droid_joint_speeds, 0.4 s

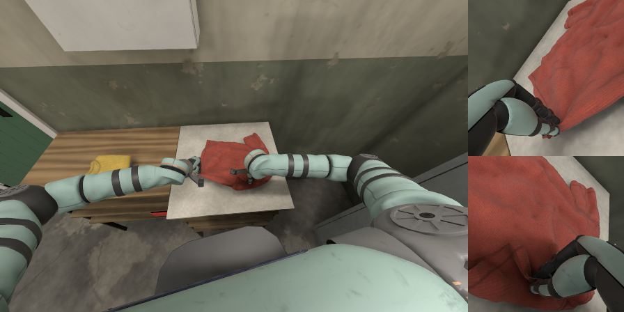R joints 38 47 -64 117 66 -109 133, 361 -165 21, -27 13 -96, 86 -41 -30, 0, tips 13 30 106, 18 41 105, 4 41 106. L joints 57 39 -80 108 43 -72 92, 437 43 50, 2 -1 -100, -92 40 -3, 0, tips 11 -34 106, 18 -42 105, 2 -42 106. Torso joints 323. Base. Head -14 52. Camera 92 -19 623, 55 -15 -82, -24 -97 1

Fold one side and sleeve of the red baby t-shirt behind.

[0.00, 0.01, -0.01, 0.04, -0.01, -0.03, 0.00, 1.00, 0.005, 0.049, -0.025, -0.006, -0.031, -0.017, 0.002, -0.017, -0.012, 0.00, 0.00, 0.00, 0.00, 0.00, 0.00, 0.00, 1.00, 0.000, 0.000, 0.000, 0.000, 0.000, 0.000, 0.000, 0.000, 0.000, 0.000, 0.000, 0.000, 0.000, 0.00, 0.00]
